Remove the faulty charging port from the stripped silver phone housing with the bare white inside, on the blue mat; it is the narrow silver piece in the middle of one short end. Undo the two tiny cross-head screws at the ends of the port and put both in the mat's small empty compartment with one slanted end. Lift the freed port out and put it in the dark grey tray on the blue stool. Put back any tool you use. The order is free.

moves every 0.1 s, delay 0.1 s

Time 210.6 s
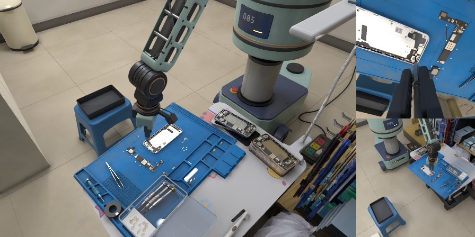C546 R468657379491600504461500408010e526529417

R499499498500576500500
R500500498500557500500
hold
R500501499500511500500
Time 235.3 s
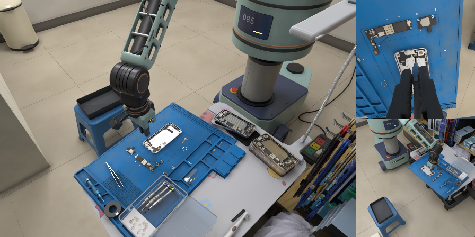C546 R467652377504600504426500568010e504538442

R506479471486502513500
R509487464485501515500
R511492457483501515500
R513495452483501516500
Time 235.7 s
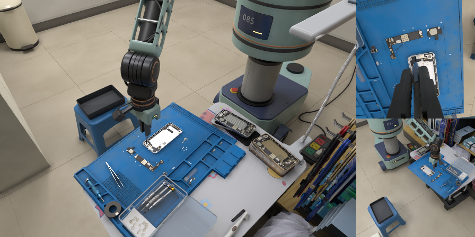C546 R469647369491599491428499569010e504527441

R513496449483501516500
R514496447483501516500
R513496448484501515500
R513496451485501514500
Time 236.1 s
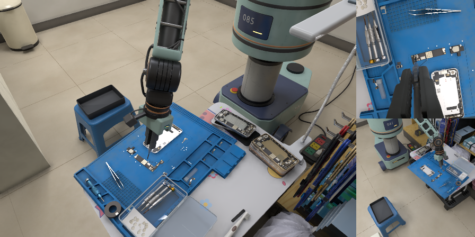C546 R472646354474593475429499570010e514522429

R511497459487501512500
R508497468489501510500
R507499479492501507500e581508444
R505497483494501506500e585519449
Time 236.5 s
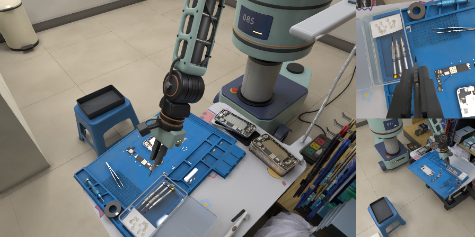C546 R476646342463585463429500571010e535521411

R502493481494501506500
R501491480494500506500e566527470
R502493475492500508500
R504498469490501511500
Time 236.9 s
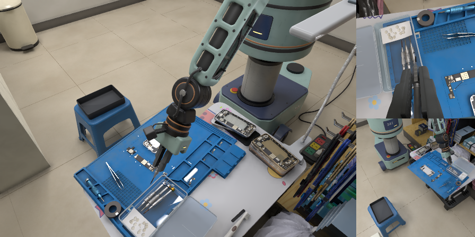C546 R477645337458581458430500571010e556528400

R506505461487501514500
R506511457485501516500
R505518461485500516500
R504524470487500514500
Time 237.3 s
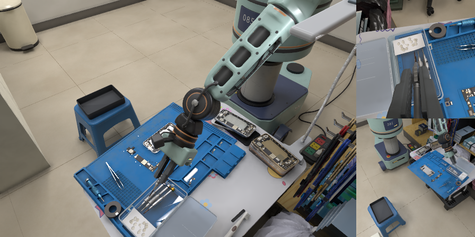C546 R478647325446567449431500572010e573550398

R504528480490499510500
R503527489493499506500
R501523496496500504500
R500515500498500502500
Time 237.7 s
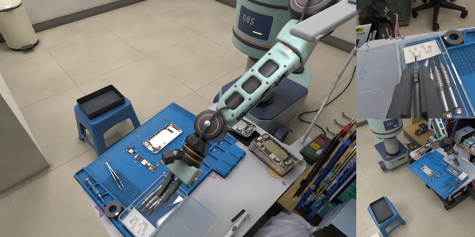C546 R479655319441557443430500572010e577570404

hold
hold
hold
hold
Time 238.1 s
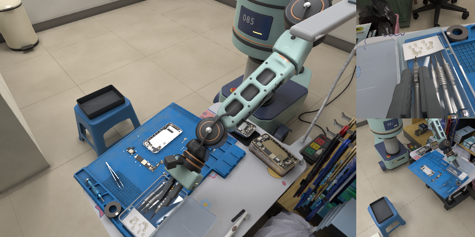C546 R479657320441556442430500572010e577573405

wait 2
R500500500
R499503499
R499505499
R499507499
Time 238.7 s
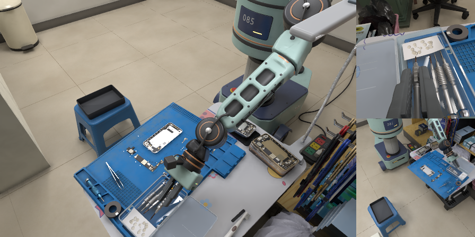C546 R478658319441556442430500572010e576573405

R499506499
R500506501
R501507502
R502507502
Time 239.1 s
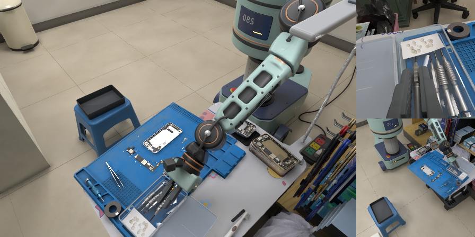C546 R478660319441556442430500572010e574575406

R502507502
R503509502
R503509502
R502510502
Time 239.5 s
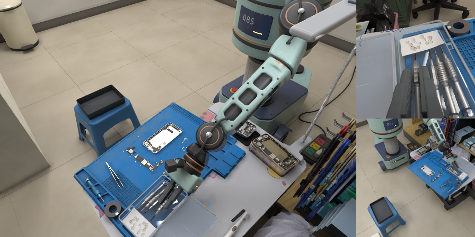C546 R479662320440555442431500572010e575577408

R502509502
R501509502
R501508501
R501508501e493501503
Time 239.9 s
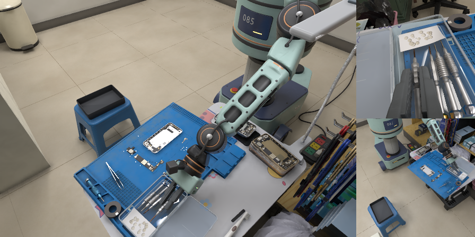C546 R479664320440555442430500572010e574579409

Re493501503
hold
hold
hold
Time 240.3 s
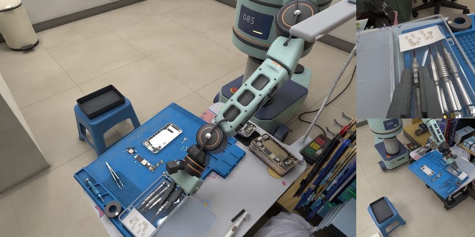C546 R479664320440555442430500572010e573578409

hold
R500501500500500500500
hold
hold
hold
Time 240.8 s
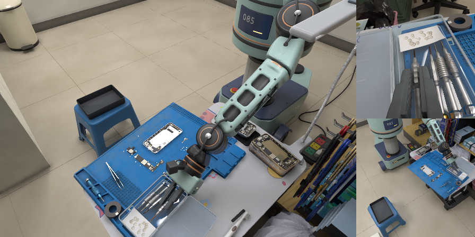C546 R479664320440555442430500572010e574578409

hold
hold
R500500500
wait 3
R500500500500500500509
hold
hold
R500501500
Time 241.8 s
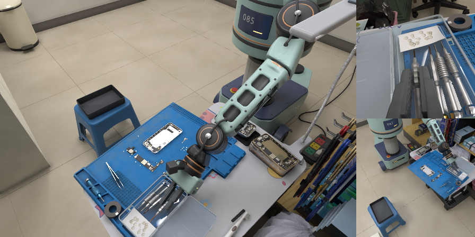C546 R479664320440555442431500572010e574578409

R501504501
R501506501
R501509501
R501509501501500499500
R501508501
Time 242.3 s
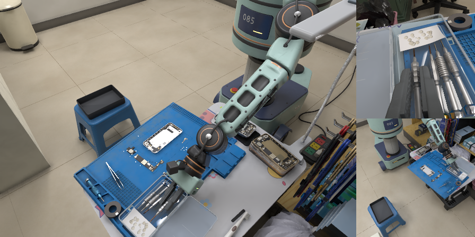C546 R479665320440555442430500572011e573580410

hold
hold
hold
hold
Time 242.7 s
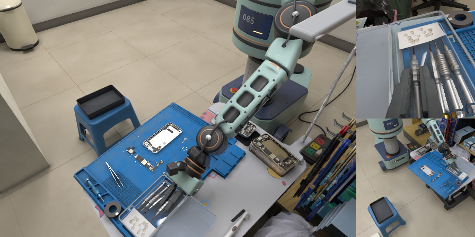C546 R480665320440556442431500572011e572579409

R500500501
R500497500
R498496499
R496495497
R495496496
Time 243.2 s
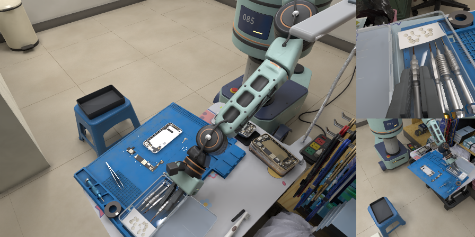C546 R479665320440556443431500572010e572578409

R495498495
R497501496
R498503498
R499505500
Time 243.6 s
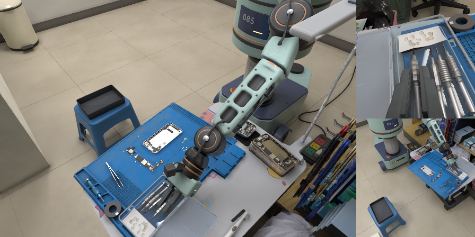C546 R478665319440556443431500572010e569578410

R500506501
R501506501
R501506501e494501502
hold
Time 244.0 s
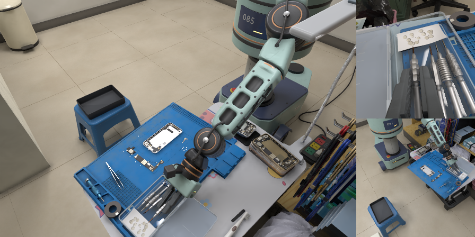C546 R478666319440556442430500572011e568580411

hold
hold
hold
hold
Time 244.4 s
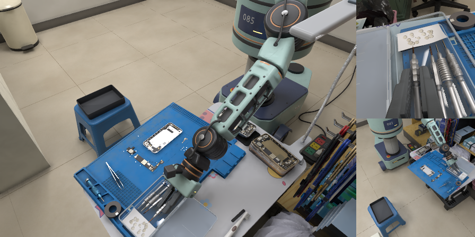C546 R478666319440556442431500572010e567579411

hold
R500503501500500499510
R500501501500500499507
hold
R500500501
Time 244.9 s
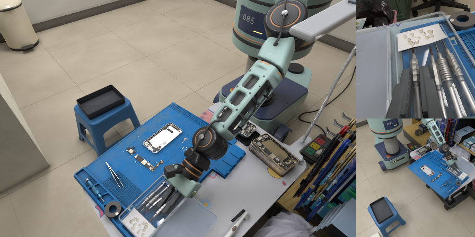C546 R478666319440556442430500572011e567579410

hold
hold
hold
hold
hold
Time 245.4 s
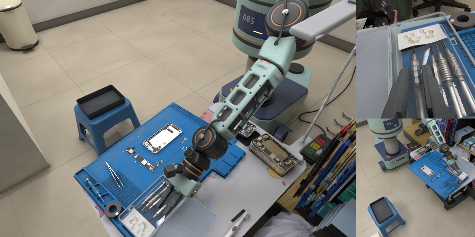C546 R478666319441556442430500572017e568578410

R499500501
R499495501
R499489501
R500476501
R502467504501500500490
R502466513504500496500
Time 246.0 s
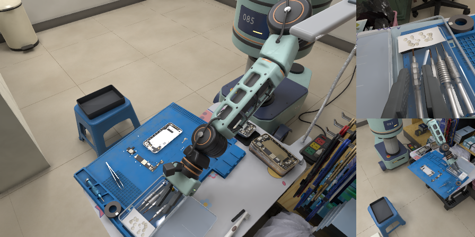C546 R478660319440556442430500572017e571572406

R501472525509500492500
R501480535513500487500
R502487542516499484500
R503493544517499482500
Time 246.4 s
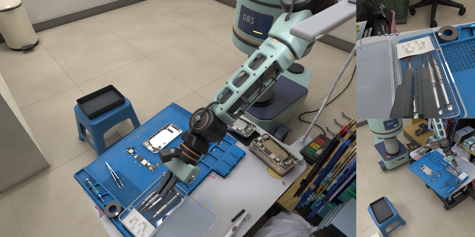C546 R477653327444565448431499572005e567549399

R501499546517499481500
R499503547517499481500
R496504547517498481500
R493504547517498482500e396473564
